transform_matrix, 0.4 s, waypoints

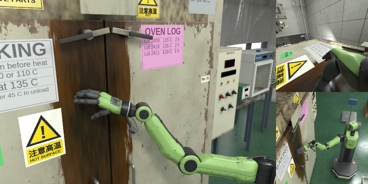R 665 -606 1405, 55 -78 -30, 59 11 80, 96, tips 14 -12 123, 21 106 124, 4 106 125, -13 107 122. Camera 1035 168 1700, -61 -75 -27, -77 63 -1
matrix: 0.592 0.586 0.553 0.665 0.618 0.111 -0.779 -0.606 -0.518 0.803 -0.297 1.405; gripper: 0.096; thumb: 0.014 -0.012 0.123; index: 0.021 0.106 0.124; middle: 0.004 0.106 0.125; ring: -0.013 0.107 0.122

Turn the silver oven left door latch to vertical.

matrix: 0.571 0.534 0.623 0.684 0.702 0.074 -0.708 -0.579 -0.424 0.842 -0.332 1.405; thumb: 0.014 -0.013 0.123
